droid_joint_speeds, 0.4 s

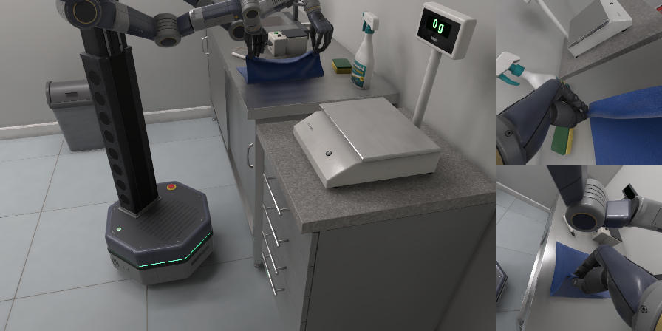R joints -71 69 48 49 -9 -93 -73, 342 311 1015, 0 0 -100, -41 91 0, 1, tips 13 35 125, 17 51 125, 3 51 126, -12 47 122, -28 49 109. L joints 52 56 -17 61 47 -93 -52, 541 490 1015, 0 0 -100, -90 43 0, 0, tips 15 -35 126, 25 -47 125, 4 -50 125, -12 -47 122, -27 -49 110. Torso joints 644. Camera 1133 -931 1558, -44 68 -59, 84 54 -1

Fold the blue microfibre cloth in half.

[-0.13, 0.00, -0.04, -0.20, 0.01, 0.27, 0.16, 1.00, 0.000, 0.000, 0.000, 0.000, 0.000, 0.000, 0.000, 0.000, 0.000, 0.000, 0.000, 0.000, 0.000, 0.000, 0.000, 0.19, -0.06, 0.04, -0.04, 0.02, -0.05, -0.24, 1.00, 0.000, 0.000, 0.000, 0.000, 0.000, 0.000, 0.000, 0.000, 0.000, 0.000, 0.000, 0.000, 0.000, 0.000, 0.000, 0.000]
